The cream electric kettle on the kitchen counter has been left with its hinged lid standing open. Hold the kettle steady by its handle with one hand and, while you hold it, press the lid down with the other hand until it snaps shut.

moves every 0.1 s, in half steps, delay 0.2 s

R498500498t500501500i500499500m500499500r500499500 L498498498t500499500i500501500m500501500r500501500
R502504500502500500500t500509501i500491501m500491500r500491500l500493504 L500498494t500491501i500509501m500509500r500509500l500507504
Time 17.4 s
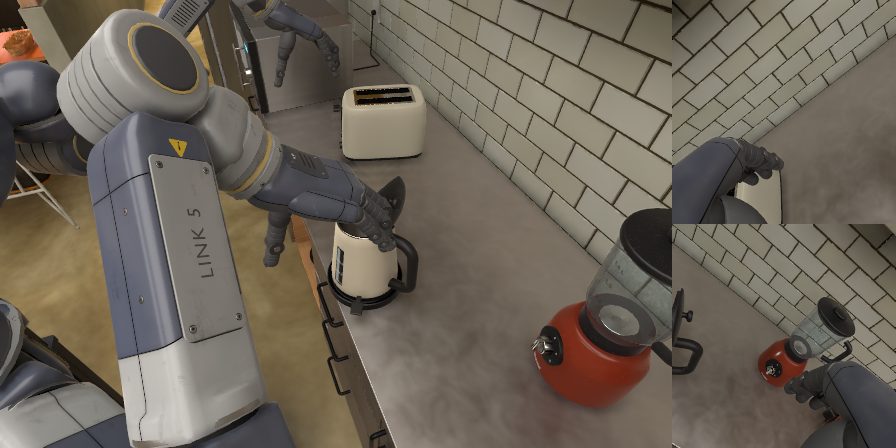C545 R492579321500600500595500532096t515488623i521606624m504606625r487607622l472604602e487567248 L482585438500600500405500468096t515512623i521394624m504394625r487393622l472396602e397579455

R506512502504500500500t500511501i500487501m500488500r500488500l500491505e495508486 L502500490t500489501i500513501m500512500r500512500l500509505
R518528505508502502500t500515501i500486501m500488500r500488500l501491504e487510468 L507502482t500485501i500514501m500512500r500512500l500509504
R530544509514502503500t500513500i500488500m500488500r500488500l501490504e478518455 L515504469502500500500t500487500i500512500m500512500r500512500l501510504
R543560512520502505500t500513500i500489500m500488500r500488500l500492503e480544455 L522506457502498502500t500487500i500511500m500512500r500512500l501508503
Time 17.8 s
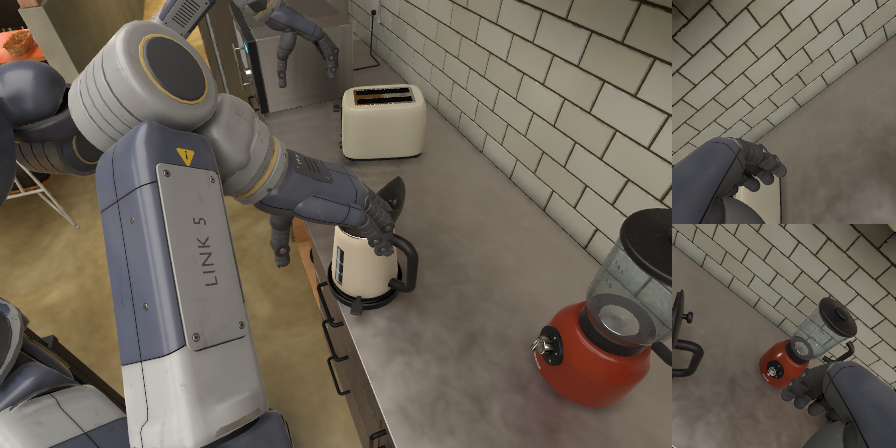C545 R493581322500600502595499531083t515497624i521594625m504597625r488597622l472597606e487568247 L482585437500600500405500468083t515503624i521405625m504404625r488403622l472403606e398579455

R551572514526502505500t500506500i500497500m500490500r500490500l500490502e485576467 L528506447502498502500t500494500i500510500m500512500r500512500l500510502
R555580518528504505500t500505500i500496500m500495500r500495500l500494500e485596473 L534508439502498502500t500495500i500505500m500505500r500505500l500506500
R555582522530504505500t500504500m500500499r500498500e483618487 L535512435502498502500t500501500i500499500m500501500r500504500
R553584522532504507500t501513499i500492500m500498500e476624497 L535512435502500502500t500489499i500504499m500502499l500502499
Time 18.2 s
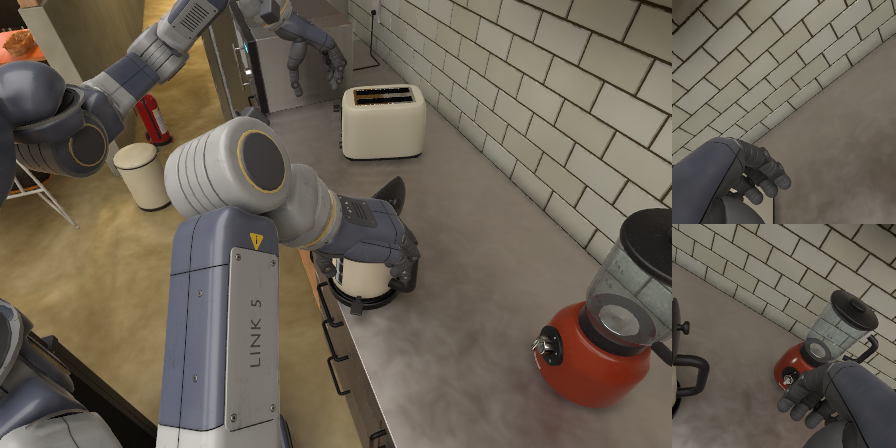C545 R502593326496599515595499530059t515510624i521584626m504584625r488584622l472587610e483577238 L487587430499600501405499467058t515490624i521418626m504416625r488416622l473413610e405577453

R551584524532504507500t500504500i500498500 L535512435502500502500t500497500i500501500m500503500l500502500
R551582524532504505500t500497500i500501500m500498500 L535512435502498502500t500490499i500506499
R549582524534504507500 L535512435502498502500t500502500i500499500
R545582524534506507500e451592514 L533514435502498502500e557484466
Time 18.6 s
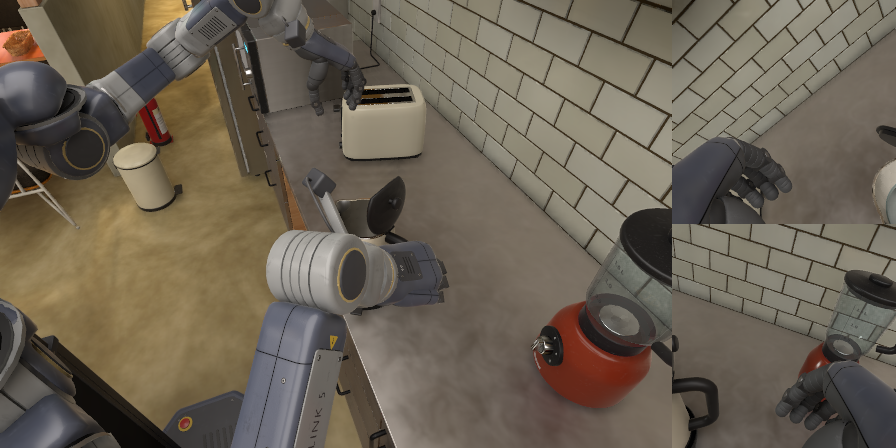C545 R515614332491591540596498527047t516518624i521579626m504581625r488582622l472584609e477602236 L497590414497600503406498466048t515484624i521421625m504420625r488420622l472418609e417574449

R541578524534506507500e451580518 L533514435
R537574525534506507500e453574524 L535514435502498500500
R535570525534506507500e455568530 L536516437502498502500
R529566525534504507500e459558532 L536518437502500502500
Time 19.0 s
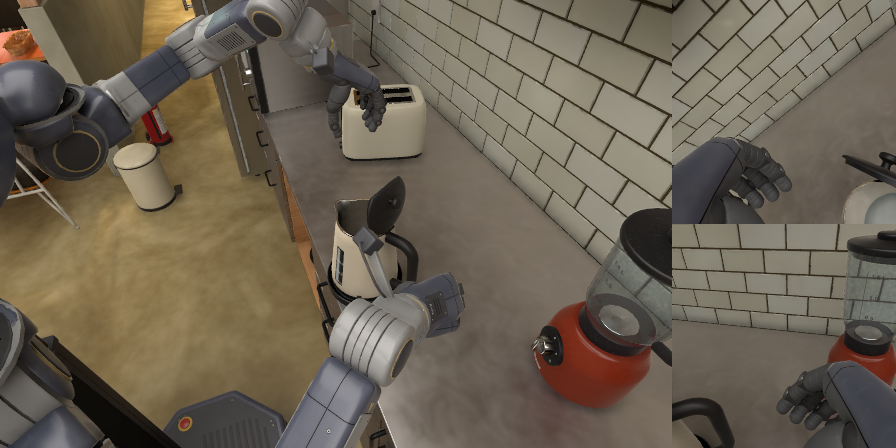C545 R525631339488577563597497523054t515513624i521581626m504581625r488582622l472584609e467622239 L505593399495600504406497465049t515485624i521421625m504421625r488420622l472418609e430570442

R525562525534504507500e465550531 L536518437502500500500
R521558525534504507500e469542533 L533518435502498500500
R517552525534504507500e473538535 L534518437502498502500
R513548524534506509500e476536539 L534518439502498502500
